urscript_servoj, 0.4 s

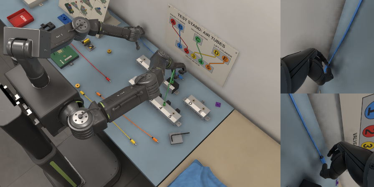R joints 87 10 -123 53 -127 65 -122, 689 -194 17, -4 -56 -83, 100 -7 0, 14, tips 14 21 91, 14 58 91, 5 36 63, -8 34 55, -18 33 50. L joints 82 11 -117 46 49 -57 47, 715 201 9, 3 56 -83, -100 6 0, 3, tips 15 -27 90, 16 -49 91, 6 -37 55, -9 -35 48, -18 -35 44. Torso joints 677. Base. Camera -39 -661 1235, 34 38 -86, 73 -68 -1
servoj([1.5118, 0.1822, -2.1452, 0.9315, -2.2091, 1.1258, -2.1261]) # right
rq_move(212) # right
set_thumb([0.014, 0.021, 0.091]) # right
set_index([0.014, 0.058, 0.091]) # right
set_middle([0.005, 0.036, 0.063]) # right
set_ring([-0.008, 0.034, 0.055]) # right
set_little([-0.018, 0.033, 0.050]) # right
servoj([1.4363, 0.1869, -2.0385, 0.7965, 0.8628, -0.9864, 0.8289]) # left
rq_move(245) # left
set_thumb([0.015, -0.027, 0.090]) # left
set_index([0.016, -0.049, 0.091]) # left
set_middle([0.006, -0.037, 0.055]) # left
set_ring([-0.009, -0.035, 0.048]) # left
set_little([-0.018, -0.035, 0.044]) # left
set_torso([0.677])
set_base([0.000, 0.000, 0.0000])

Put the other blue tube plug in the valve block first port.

servoj([1.4491, 0.1737, -2.0967, 0.8797, -2.2630, 1.1212, -2.1355]) # right
set_thumb([0.014, 0.020, 0.091]) # right
set_middle([0.005, 0.037, 0.063]) # right
set_ring([-0.008, 0.033, 0.055]) # right
set_little([-0.018, 0.033, 0.049]) # right
servoj([1.4368, 0.1864, -2.0381, 0.7954, 0.8637, -0.9866, 0.8273]) # left
rq_move(255) # left
set_thumb([0.015, -0.031, 0.088]) # left
set_index([0.016, -0.046, 0.089]) # left
set_middle([0.006, -0.037, 0.054]) # left
set_base([0.000, 0.000, 0.0002])
